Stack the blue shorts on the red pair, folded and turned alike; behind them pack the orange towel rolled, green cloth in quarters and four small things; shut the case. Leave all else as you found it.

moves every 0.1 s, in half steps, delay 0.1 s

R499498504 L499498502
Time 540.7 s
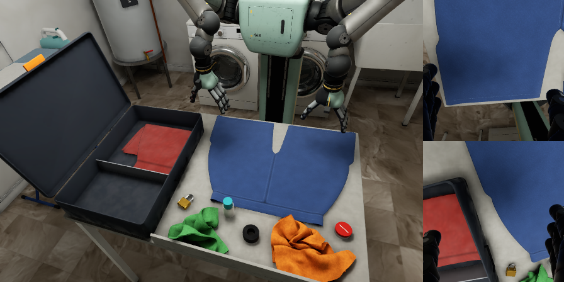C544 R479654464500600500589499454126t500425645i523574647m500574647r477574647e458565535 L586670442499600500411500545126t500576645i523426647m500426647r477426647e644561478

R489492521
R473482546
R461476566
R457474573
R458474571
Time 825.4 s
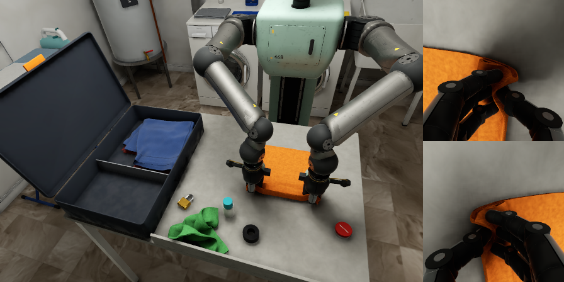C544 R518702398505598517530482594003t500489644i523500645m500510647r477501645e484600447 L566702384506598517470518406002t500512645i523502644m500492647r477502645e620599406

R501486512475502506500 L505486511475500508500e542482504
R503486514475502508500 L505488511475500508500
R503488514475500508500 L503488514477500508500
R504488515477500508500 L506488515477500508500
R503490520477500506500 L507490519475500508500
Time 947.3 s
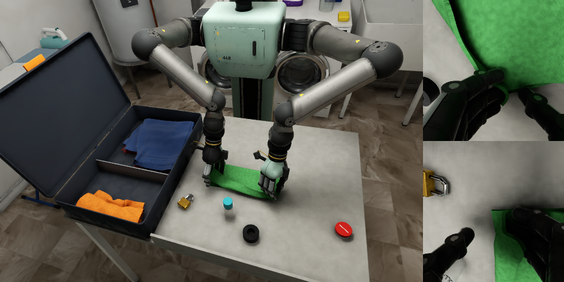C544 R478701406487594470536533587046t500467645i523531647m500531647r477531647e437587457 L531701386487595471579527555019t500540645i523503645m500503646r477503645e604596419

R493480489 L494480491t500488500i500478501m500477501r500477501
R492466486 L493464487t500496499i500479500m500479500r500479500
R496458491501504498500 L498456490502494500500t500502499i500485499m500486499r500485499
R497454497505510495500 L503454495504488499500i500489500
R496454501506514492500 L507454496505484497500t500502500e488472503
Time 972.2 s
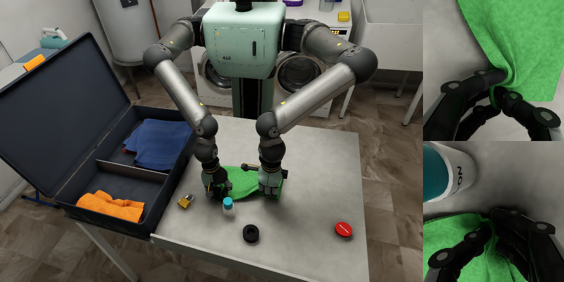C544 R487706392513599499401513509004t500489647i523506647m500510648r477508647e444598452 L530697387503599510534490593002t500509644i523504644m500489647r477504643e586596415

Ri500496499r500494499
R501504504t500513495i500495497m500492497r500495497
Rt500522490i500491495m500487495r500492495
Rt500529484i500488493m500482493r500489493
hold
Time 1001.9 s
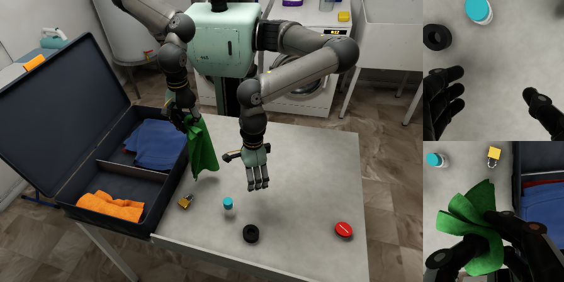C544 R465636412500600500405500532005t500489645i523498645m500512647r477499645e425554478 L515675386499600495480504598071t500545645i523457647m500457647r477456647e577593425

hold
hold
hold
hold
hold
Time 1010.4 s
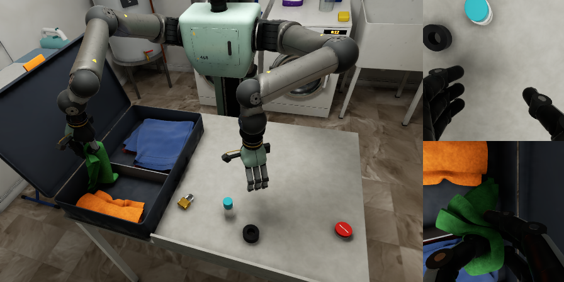C544 R373656408472596509409470530004t500490644i523498645m500512648r477499645e399571475 L514675386499600495480505598071t500545645i523457647m500457647r477456647e577592425

R533512493
R533512493
R531514492
R531516492
R531518492
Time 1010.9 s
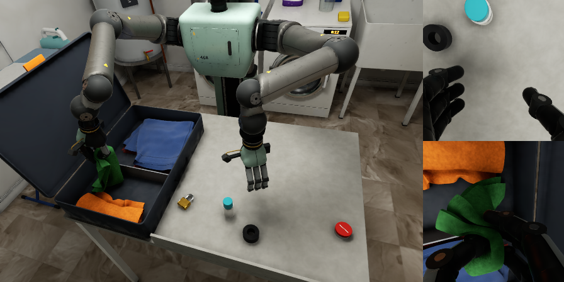C544 R382660405472596509409471530004t500490644i523498645m500512648r477499645e403573472 L514675386499600495480505598071t500545645i523457647m500457647r477456647e577592425

R531518494
R531518494
R530518494
R528518495
R528520495
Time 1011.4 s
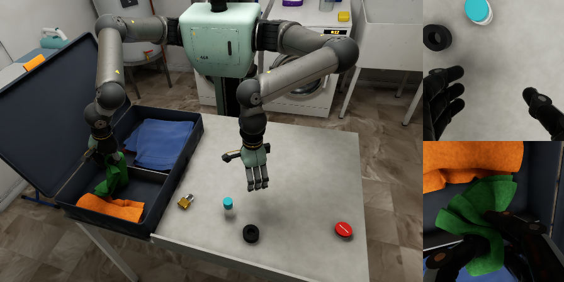C544 R390665402472596509409470530004t500490644i523498645m500512648r477499645e407576468 L514675386499600495480504598071t500545645i523457647m500457647r477456647e577592425

R529522493
R529524493
R528524495
R526524495
R522524496
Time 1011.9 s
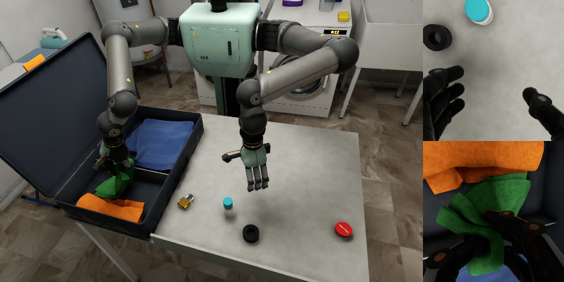C544 R398671400472596510409470530004t500490644i523498645m500512648r477499645e411581465 L514675386499600495480504598071t500545645i523457647m500457647r477456647e577592425

R512514499
hold
R499498504
hold
hold
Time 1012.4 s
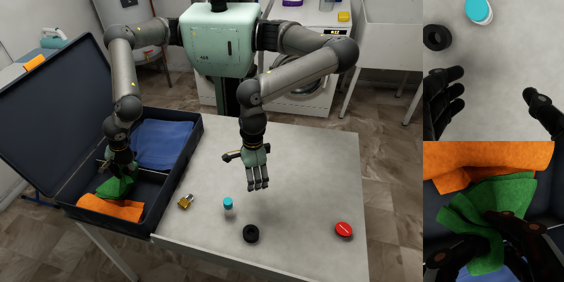C544 R401674399472596510409471530004t500490644i523498645m500512648r477499645e413583464 L514675386499600495480504598071t500545645i523457647m500457647r477456647e577592425

R508506500
R518514497
R522518498
R522518498
R522516498
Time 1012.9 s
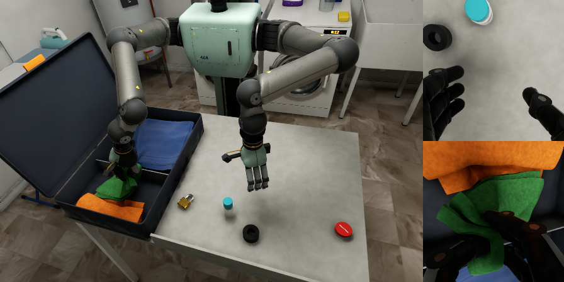C544 R404677398472596510409471530004t500490644i523498645m500512648r477499645e415585462 L515675386499600495480504598071t500545645i523457647m500457647r477456647e577592425

R522516498
R522516498
R522516498500498500500
R522514496
R522516496
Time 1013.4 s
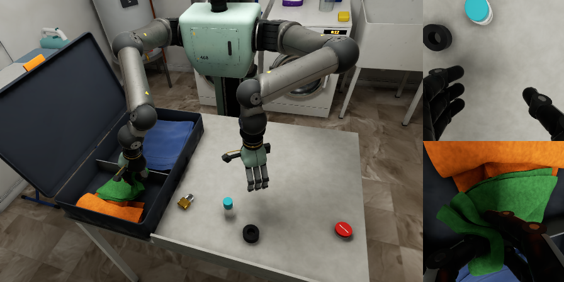C544 R410682396472596510409470530004t500490644i523498645m500512648r477499645e419589460 L515675386499600495480504598071t500545645i523457647m500457647r477456647e577592425

R522516498
R522514498498500500500
R524514496
R522514496
R513508501
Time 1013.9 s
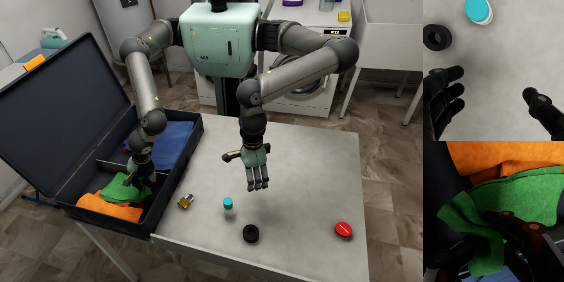C544 R417687395472595509409470530004t500490644i523498645m500512648r477499645e424592458 L515675386499600495480504598071t500545645i523457647m500457647r477456647e577592425

R503500503
hold
hold
hold
hold
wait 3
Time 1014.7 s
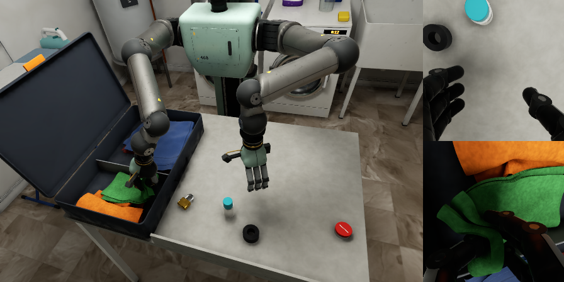C544 R418687394472596509409470530004t500490644i523498645m500512648r477499645e426593458 L515675386499600495480504598071t500545645i523457647m500457647r477456647e577592425

R488490509500500498500
R478484512
R472482513500500498500
R474486513499500496500
R472488513
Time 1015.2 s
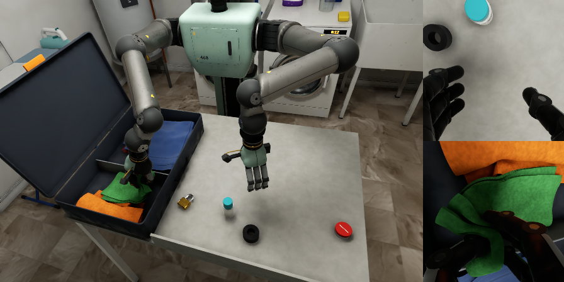C544 R414685396473596509409472530004t500490644i523498645m500512648r477499645e421591459 L514675386499600495480504598071t500545645i523457647m500457647r477456647e577592425

R471492514500500498500
R469496514499502496500
R471500514499502496500
R471502514499500496500
R470504512499500496500
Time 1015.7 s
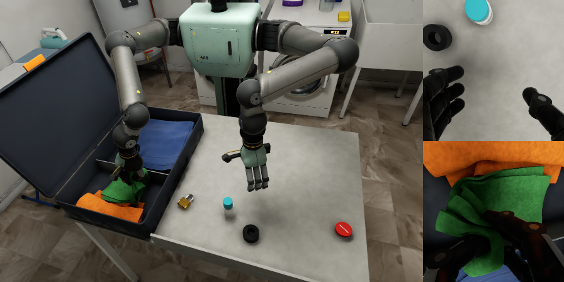C544 R406684398476597508408475531005t500490644i523498645m500512648r477499645e413588462 L514675386499600495480504598071t500545645i523457647m500457647r477456647e577592425

R472506511499502496500
R472508513499502496500
R472508513499502496500
R471508514499502496500
R472510513497502497500
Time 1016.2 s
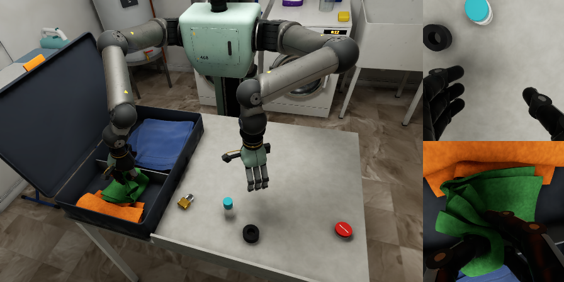C544 R399686401480598507408478532005t500490644i523498645m500512648r477499645e405588465 L514675386499600495480504598071t500545645i523457647m500457647r477456647e577593425

R474512511497500495500
R476514510499500494500
R476516512499502496500
R476516512499502496500
R476518510497502495500e477522506
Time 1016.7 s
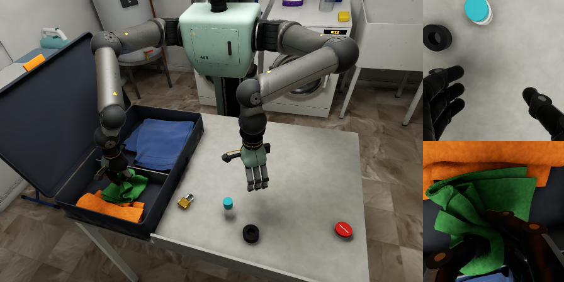C544 R392690403484598506408482534005t500490644i523497645m500512648r477499645e398589468 L514675386499600495480504598071t500545645i523457647m500457647r477456647e577592425

R480518509497502495500e475528506
R478520512e479528505
R480520509499502496500
R482520509499502494500
R489510507
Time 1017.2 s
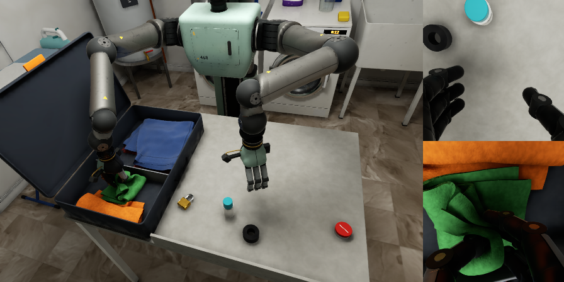C544 R386695405488599505407487536004t500490644i523497645m500512647r477498645e391594471 L514675386499600495480505598071t500545645i523457647m500457647r477456647e577592425

hold
hold
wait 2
R500500502
R502500501
hold
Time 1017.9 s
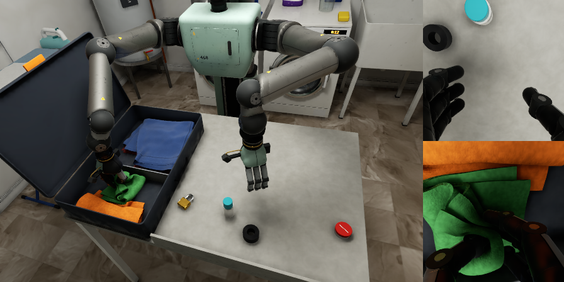C544 R385697405489599504407488536004t500490644i523497645m500512647r477498645e390595471 L514675386499600495480504598071t500545645i523457647m500457647r477456647e577592425

hold
hold
R499498502t500520489i500495497m500486494r500494496
R497498503500500502500t500502497i500512501m500501498r500511501
R495498505501500504500t500481500i500529502m500516499r500525501
R493498506t500474501i500533502m500520500r500529502
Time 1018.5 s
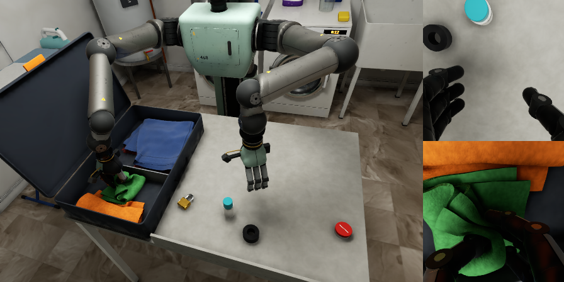C544 R385697405488599505407487536007t500490644i523502645m500514647r477503645e390595471 L514675386499600495480505598071t500545645i523457647m500457647r477456647e577592425

R493496506500500502500t500471501i500530500m500522499r500526500
R493496506501500504500t500483501i500517500m500512500r500519500
R495498505501500504500t500493500i500507500r500510500
R495498505501500504500
R493498506
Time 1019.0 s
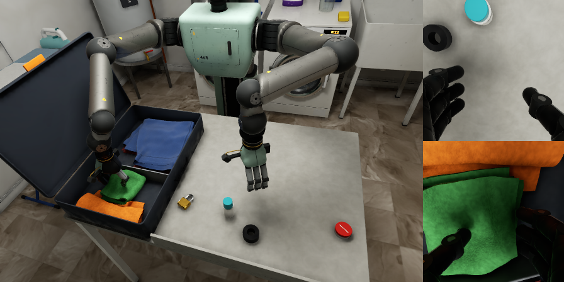C544 R383696406485599506408484536055t500463645i523535647m500535647r477534647e391595471 L514675386499600495480505598071t500545645i523457647m500457647r477456647e577592425

R493498506500500502500
R493498506501500504500
R495496503
R495496503501500504500
R495496505
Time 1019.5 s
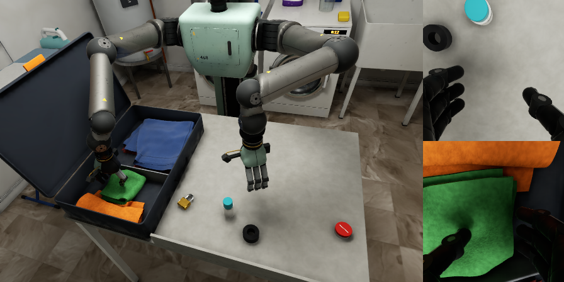C544 R382696407482598506408481535054t500463645i523535647m500535647r477535647e391595471 L514675386499600495480504598071t500545645i523457647m500457647r477456647e577592425

R495498505501500504500
R493498506
R493498506501500504500
R493496506
R495496503501500504500
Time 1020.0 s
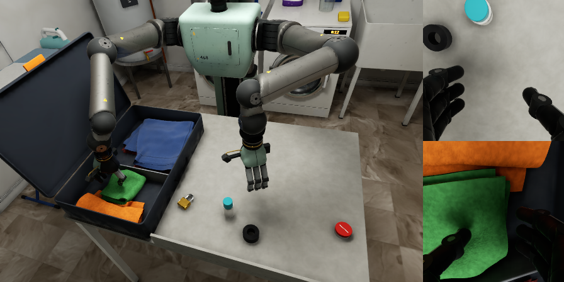C544 R380696407479598508409478535054t500463645i523535647m500535647r477535647e392594470 L514675386499600495480504598071t500545645i523457647m500457647r477456647e577592425

R495496503
hold
hold
hold
R503476503499500496500t500496500i500503500m500503500r500504500 L514496497502514500500t500501500i500498500m500498500r500499500e499488502
R504454501498500492500t500493500i500507500m500506500r500507500 L529494491504530499500e500468508
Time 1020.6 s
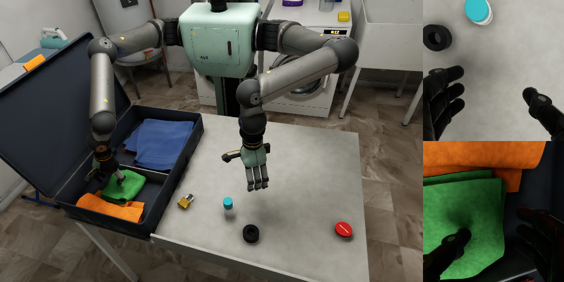C544 R379695408478597508409477535054t500463645i523535647m500535647r477535647e392594470 L514675386499600495480504598071t500545645i523457647m500457647r477456647e577592425

R506446500495500489500t500490500i500510500m500510500r500510500 L538492486506538499500m500499500e499460511
R511452501497500488500t500488500i500512500m500511500r500511500 L538494486506538499500t500501500r500499500e494466508
R512454497498502490500t500488500i500512500m500512500r500512500 L537496484504538499500e498476507
R517458496498502492500t500487500i500512500m500512500r500512500 L539498484502538500500e503488505
R521460495497502495500t500487500i500512500m500512500r500512500 L541498483500538500500
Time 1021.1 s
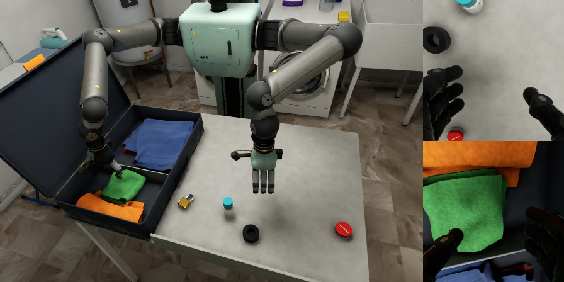C544 R381683407486599505408485536078t500452645i523548647m500547647r477547647e389588474 L523674382500600500512500599073t500546645i523455647m500455647r477456647e579584428

R527460493497500495500t500490500r500509500 L541498483500538500500
R533460492499500494500 L542498485500538500500
R535464491499502494500 L543498483500538500500
R538470488499502494500 L543498481500538500500
R540474488499500494500 L543498481500538500500
